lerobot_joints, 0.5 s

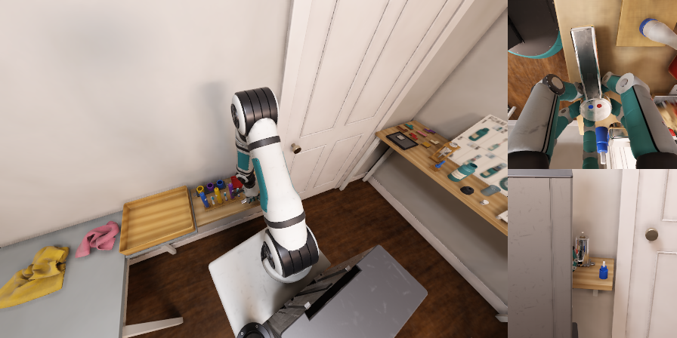R joints 11 41 127 -46 17 98, 424 -124 35, -5 -21 -98, 44 -88 17, 30, tips 0 -22 144, 21 -13 145, 16 20 146, -16 14 144, -19 -3 143. Torso joints 759. Camera 8 146 900, 53 -33 -78, -53 -85 0
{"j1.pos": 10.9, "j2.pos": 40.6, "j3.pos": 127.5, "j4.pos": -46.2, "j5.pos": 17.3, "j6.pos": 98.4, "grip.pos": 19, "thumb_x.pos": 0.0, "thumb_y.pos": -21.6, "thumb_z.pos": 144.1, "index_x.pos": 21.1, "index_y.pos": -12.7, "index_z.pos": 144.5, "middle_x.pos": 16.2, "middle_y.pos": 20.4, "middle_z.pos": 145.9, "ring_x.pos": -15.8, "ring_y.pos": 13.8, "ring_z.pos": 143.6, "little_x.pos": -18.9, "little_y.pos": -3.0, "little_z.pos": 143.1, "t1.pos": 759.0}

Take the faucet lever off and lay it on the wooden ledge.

{"j1.pos": 10.9, "j2.pos": 42.6, "j3.pos": 126.7, "j4.pos": -49.2, "j5.pos": 16.5, "j6.pos": 101.9, "grip.pos": 10, "thumb_x.pos": 0.0, "thumb_y.pos": 9.4, "thumb_z.pos": 122.1, "index_x.pos": -18.8, "index_y.pos": 17.8, "index_z.pos": 99.5, "middle_x.pos": -17.3, "middle_y.pos": -18.2, "middle_z.pos": 95.9, "ring_x.pos": 22.1, "ring_y.pos": -11.2, "ring_z.pos": 104.6, "little_x.pos": 22.0, "little_y.pos": -14.2, "little_z.pos": 111.2, "t1.pos": 759.0}
